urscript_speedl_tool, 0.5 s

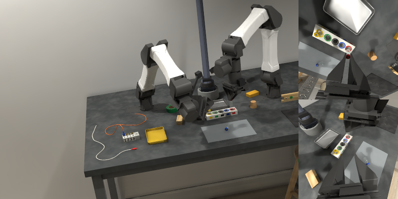R 139 813 1753, 62 60 50, 72 -18 -67, 32. L 241 847 1843, 2 100 1, 87 -2 48, 12. Camera 923, -6 40 91, 99 14 0

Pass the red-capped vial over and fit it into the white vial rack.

speedl(in_tool([0.000, 0.000, 0.000, 0.00, 0.00, 0.00]), a=5) # right
rq_move(146) # right
speedl(in_tool([-0.001, 0.003, 0.017, -0.02, 0.02, 0.00]), a=5) # left
rq_move(227) # left
